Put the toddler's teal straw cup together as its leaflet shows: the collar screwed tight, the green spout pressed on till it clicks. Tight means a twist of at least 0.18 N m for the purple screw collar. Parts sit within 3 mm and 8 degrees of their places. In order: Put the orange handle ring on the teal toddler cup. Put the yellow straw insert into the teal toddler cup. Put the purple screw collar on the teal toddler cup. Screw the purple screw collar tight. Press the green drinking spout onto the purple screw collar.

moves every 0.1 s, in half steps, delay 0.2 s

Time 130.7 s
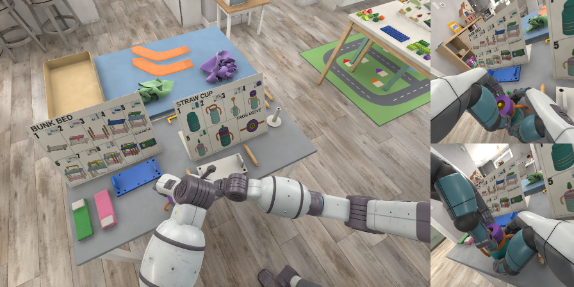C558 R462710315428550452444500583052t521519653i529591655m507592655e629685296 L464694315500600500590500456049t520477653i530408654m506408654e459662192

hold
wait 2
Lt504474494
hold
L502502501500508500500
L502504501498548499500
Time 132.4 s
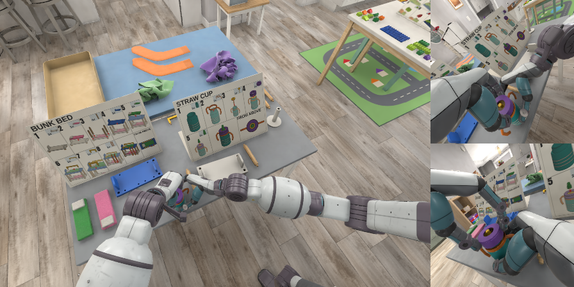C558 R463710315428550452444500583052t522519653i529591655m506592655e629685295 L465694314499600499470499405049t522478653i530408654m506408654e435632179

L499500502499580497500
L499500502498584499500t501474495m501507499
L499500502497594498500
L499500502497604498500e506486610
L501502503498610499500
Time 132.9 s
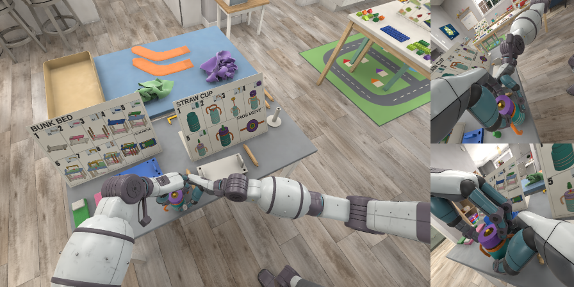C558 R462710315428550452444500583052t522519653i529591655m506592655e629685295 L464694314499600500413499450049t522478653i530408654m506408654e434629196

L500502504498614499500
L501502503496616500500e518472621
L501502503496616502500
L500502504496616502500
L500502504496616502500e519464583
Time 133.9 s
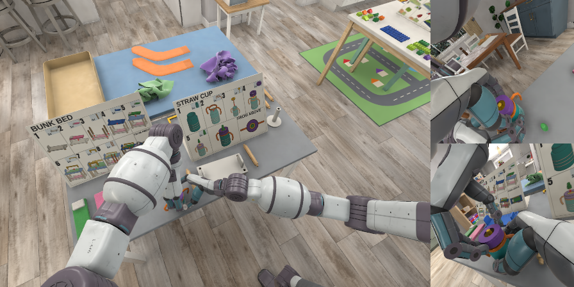C558 R463710315428550452444500583052t522519653i529591655m507592655e629685295 L463694314500600500496500600049t522477653i530408654m506408655e440615238

hold
L500500500500498500500t500479496i499514497m501506498e497486505
L502500501500496500500t500492499i500505499m500503499e497480505
L501502503502496501500t500501500i500499500m500499500e498488503
L500502500
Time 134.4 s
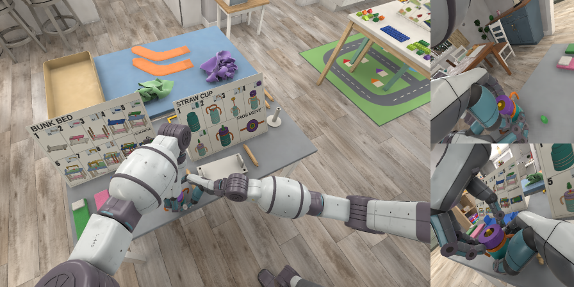C558 R463710315428550452444500583052t522519653i529591655m507592655e629685296 L463694314500600499500501600049t522478653i530408654m506408654e440613240

hold
L500500500500492500500t500501500i500499500m500499500e499496502
L500502500500452500500t500502500i500498500m500497500e488464505
L500502500501408498500t500506500i500494500m500493500e479460488
L497498501501386498500t500507500i500491500m500492500
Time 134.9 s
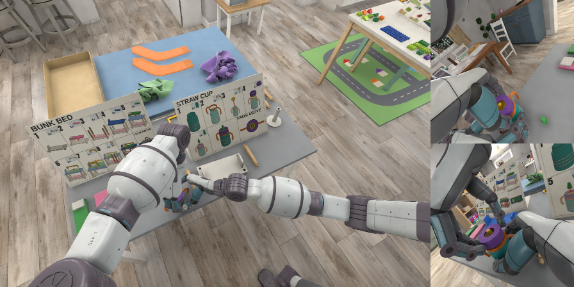C558 R463710315428550452444500583052t522519653i529591655m507592655e629685296 L464694314499600499493500600054t522480653i530405654m506406655e438609240

L499498497501384498500t500505500i500493500e474518429
L499500495501390498500i500498500m500498500
L498498496502394497500
L501500498504392498500
L501500498504388498500
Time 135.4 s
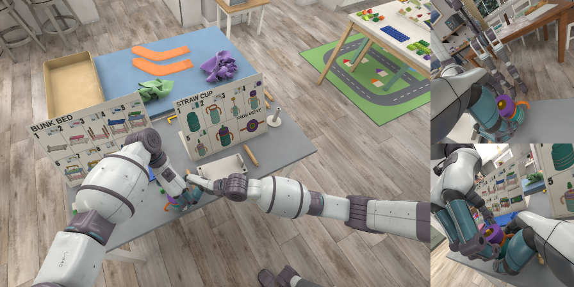C558 R462710315428550452444500583052t522519653i530591655m507592655e629685296 L464694314498600499412499547069t522486653i530397655m506398655e432612223

L501498498504390498500
L499500497504398498500m499499500e482504391
L500500500505408499500
L500500500505422499500
L503500499505434499500e493490440
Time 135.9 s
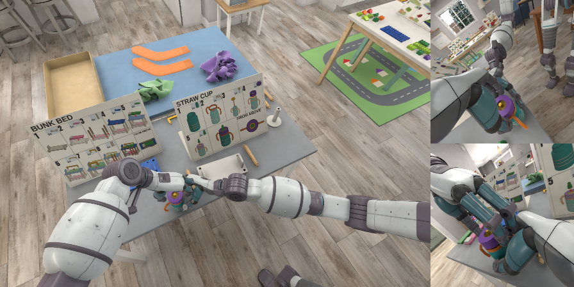C558 R462710315428550452444500583052t522519653i530591655m507592655e629685296 L464694314499600498412498453068t522487653i530398655m506398655e427614196

L503500499503438499500
L500500500503438499500e493480464
L501500498503440499500
L501498498503442502500
L503502499502442501500
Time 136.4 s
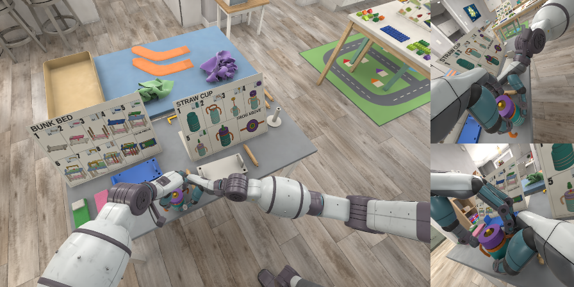C558 R462710315428550452444500583052t522519653i530591655m507592655e629685296 L464695314500600499456499410068t522487653i530398655m505398655e425611185

L502500501502436501500
L502500501502430501500
L500500500502426504500
L499500502501418503500e530566515
L501500503501406503500
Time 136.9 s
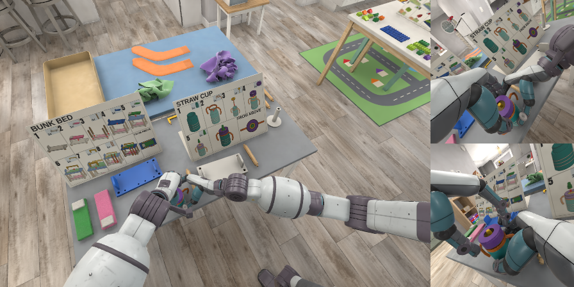C558 R462710315428550452444500583052t522519653i530591655m507592655e629685296 L465695314501600500514499401068t522487653i530398655m505398655e430623180

L500502504500396504500e545578563
Rt502526495i500485497m499490497 L501500503500388504500
L501498503499384506500e564580601
L500502500497382505500
L502500504496398502500t500497500i500503500m500503500e546536608
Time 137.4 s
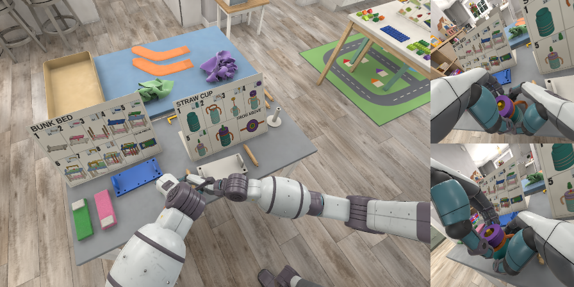C558 R462710315428550452444500583052t522519653i530591655m506592655e629685295 L464694315502600501588499452068t522487653i530398655m505398655e443643197

Rt502527495 L505500503496434502500i500502500m500501500e487458590
L497496501497464505500t500491500i500505500m500503500e453414570
L492498498496474502500t500498500i500502500e457416554
L498502496496476500500t500497500i500503500e471434546
L498496499497476501500t500502500i499500500m500501500e479442541
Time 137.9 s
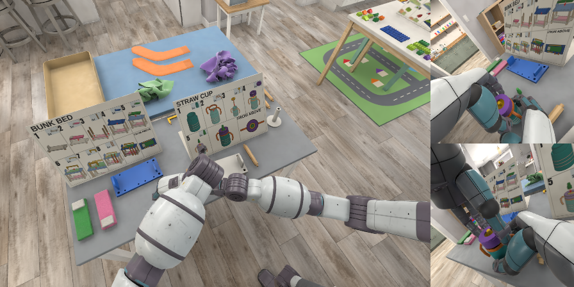C558 R462710315428550452444500583052t522519653i530591655m505592654e629685295 L464694315499600501599500517060t522481653i530401655m505400655e442636216

L500496500497478501500i500499500e485450538
L500498500498478499500i500499500e489458535
L500498500498478499500e491462532
L498500499498476499500e495468529
L497498501500478500500t500498500i500502500m500502500e498474524
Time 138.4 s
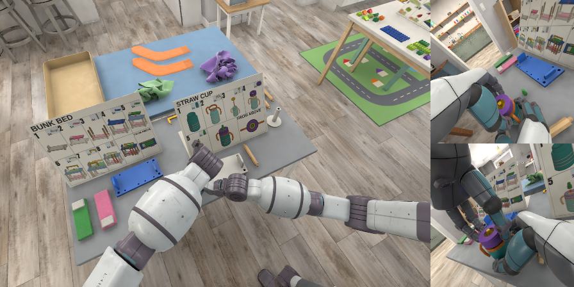C558 R462710315428550452444500583052t522519653i530591655m505592654e629685295 L464695315499600500593501538060t522482653i530402655m506401655e438623226

L499498502500488500500t500494500i500506500m500506500
Rt500527495m501491498 Lt500491500i500509500m500509500
Lt500495500i500505500m500505500
Lt499500500i500501500m500500499
L500500500t500490498i500506499m500502499
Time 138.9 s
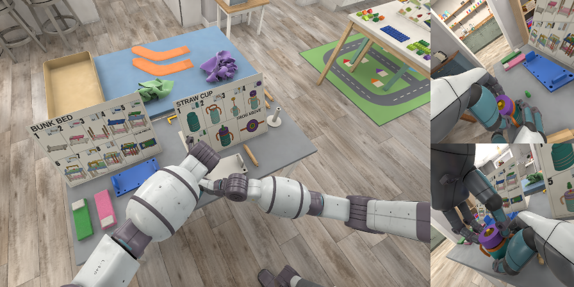C558 R463710315428550452444500583052t522519653i530591655m506592654e629685296 L464694315499600500587501549051t522478653i530406655m505407655e438620229

Lt501479496i500513498m501506498
Lt502474495i500517497m501509498
hold
Lt502474494i499518496m500510497
Lm500510498
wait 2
L502500501500542500500e479468484
L502500501500586500500
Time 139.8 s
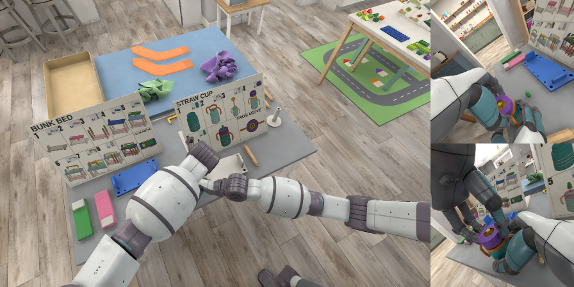C558 R462710315428550452444500583052t522519653i530591655m506592655e629685296 L464694315499600500587501549049t522476653i530407655m505408654e438620229

L501500498501602498500e452434442
L501500498501604498500
L501500498501604498500e457436422
L501500498501604498500
L500500500502604497500e467440414
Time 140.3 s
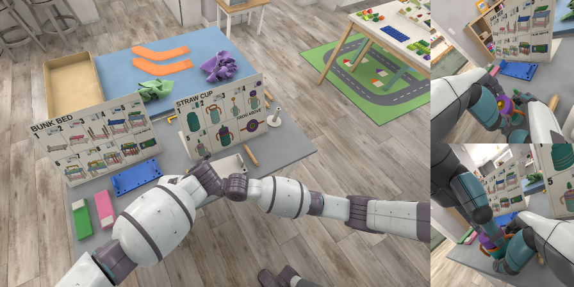C558 R462710315428550452444500583052t522519653i530591655m506593655e629685296 L464695315499600499596501472049t522477653i530407654m505408654e427604215

L501500498504604498500e472438421
L499500497505604496500
L500500500503602495500e483426462
L500500500502590497500
L501500503502578497500e498402536
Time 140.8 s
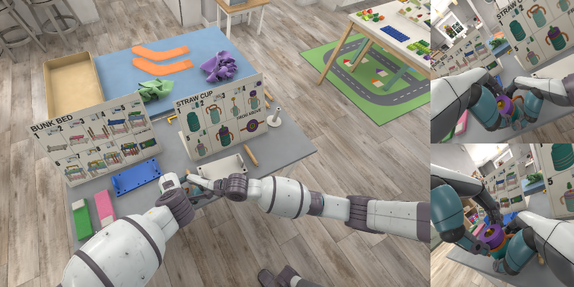C558 R463710315428550452444500583052t522519653i530591655m506593655e629685296 L465695314499600499532500405049t522477653i530408654m505408654e420586199

L500498504502566497500
L498498503502544497500e511420557
L498498503500522496500
L499498502502512497500e507470527
L501498503501512498500e507476525
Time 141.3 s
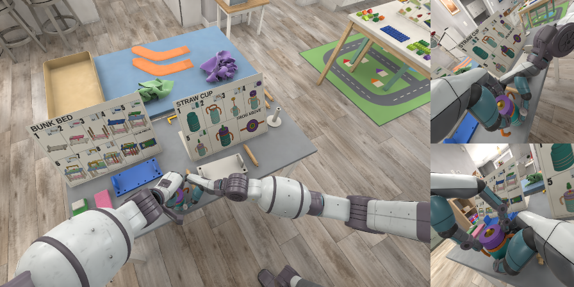C558 R463710316428550452444500583052t521519653i530591655m506593655e629685296 L465695314500600500474500403049t522477653i530408654m505408654e421565211

L502498504501512498500
L502498504501512498500
L503498502499512497500e513468533
L503498502500512500500e513474530
L501500505502510501500e509486521
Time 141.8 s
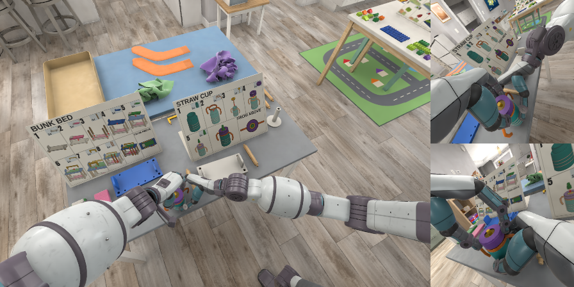C558 R463710316428550452444500583052t521519653i530591655m506593655e629685296 L464695314501600500464500407049t522477653i530408654m505408654e424557218

L504502509503510499500e491534479
L505500507503510499500e473582434
L498498499501512498500e472598412
L493498496501512498500
L496498500504512498500
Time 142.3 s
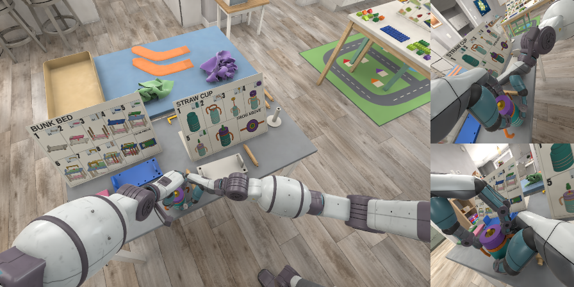C558 R463710316428550452444500583052t521520653i530591655m506593655e629685296 L465695314500600499455499411049t522478653i530409654m505409654e421568211

L501500503503512499500
L503500502501510498500e498540476
L501498503501510498500
L500500500501516498500e499546478
L500500500501534498500t500473494m501507498e502574473
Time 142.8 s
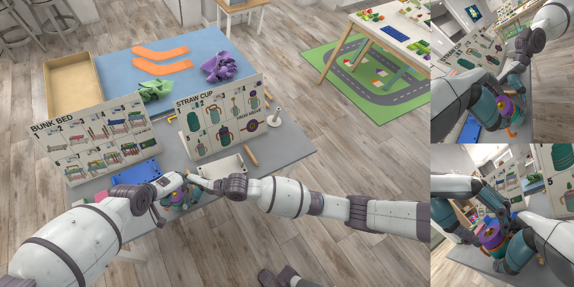C558 R463710316428550452444500583052t521519653i530591655m506593655e629685296 L465695314501600499445500416049t522478653i530409654m505409654e420578204

L500500500501552498500
L497498501501560498500
L499500502501574498500
L501502503500590500500e519534571
L501502503498600499500
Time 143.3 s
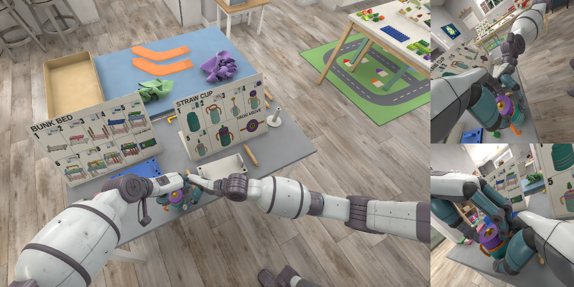C558 R462710315428550452444500583052t522519653i530592655m506593655e629685295 L464695314501600500416500445049t522478653i530408654m506409654e422594204

L501500503498604499500e530510605
Rt501527495i499483496m501489497 L501502503498604499500
L501500503497604501500e538494607
L502500501496604502500
L502500504498604503500e538482594
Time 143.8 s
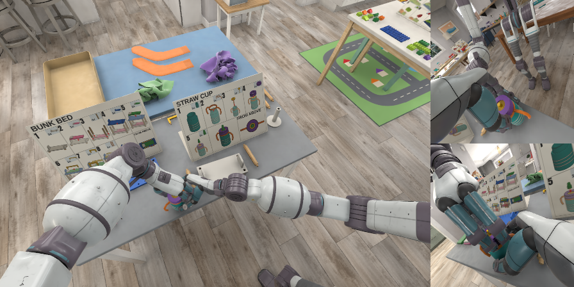C558 R462710315428550452444501583052t522519653i529591655m506593654e629685295 L464695314502600501406501535049t522477653i530408654m506409655e429597229

L502502504496604502500e537466588
L501502503498602503500e536460578
L501502503498582503500
L501500503498552503500
L500502500499534502500
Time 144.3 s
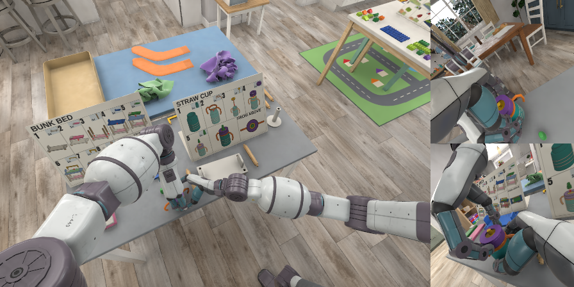C558 R463710315428550452444500583052t522519653i529591654m506593654e629685295 L463695314501600500473500596049t522477653i530408654m506408655e438590248

L499500502499530502500
L501500503499530502500e505486515
L502500501501530503500
L502500501502528501500
L501500503500528500500
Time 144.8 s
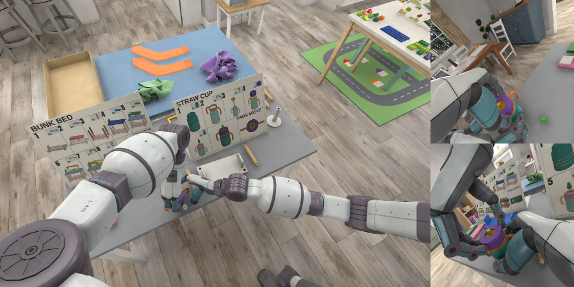C558 R463710315428550452444500583052t522519653i529591654m506593654e629685296 L463695314500600498505501600049t522477653i530408654m506408655e439587251

L502500501500530500500
L502500501502530501500e505482507
L502500501502520501500
hold
L500502500500504500500
